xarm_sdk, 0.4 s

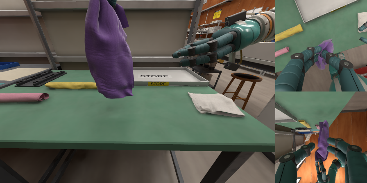R 460 -112 168, 1 94 -34, -100 1 0, 28, tips 0 -23 145, 12 22 147, -12 22 147. L 479 64 282, 12 0 -99, -41 -91 -5, 0, tips 0 9 148, 12 -7 148, -12 -7 149. Base. Head 0 29. Camera 199 0 206, 88 0 -48, 0 -100 0
right.set_servo_cartesian([460.4, -112.4, 167.8, -179.5, 70.1, -90.1])
right.set_gripper_position(188)
right.move_thumb(0.0, -23.0, 145.3)
right.move_index(11.5, 22.0, 146.6)
right.move_middle(-11.5, 21.9, 146.6)
left.set_servo_cartesian([478.8, 63.9, 282.0, -177.0, -6.5, -24.7])
left.set_gripper_position(0)
left.move_thumb(0.0, 9.3, 147.5)
left.move_index(11.5, -7.0, 148.4)
left.move_middle(-11.5, -7.2, 148.6)
base.move(0.0, 0.0, 0.0)
head.move(-0.1, 28.6)

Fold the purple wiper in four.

right.set_servo_cartesian([460.4, -112.6, 167.7, -179.5, 70.0, -90.1])
right.set_gripper_position(189)
right.move_thumb(0.0, -23.1, 145.3)
right.move_index(11.5, 22.1, 146.5)
right.move_middle(-11.5, 21.2, 146.7)
left.set_servo_cartesian([473.0, 74.1, 335.2, -175.9, -7.6, -30.0])
left.move_thumb(0.0, -4.7, 141.4)
left.move_index(11.5, 4.3, 143.4)
left.move_middle(-11.5, 4.1, 143.6)
base.move(0.2, -0.1, 0.0)
head.move(0.0, 28.4)
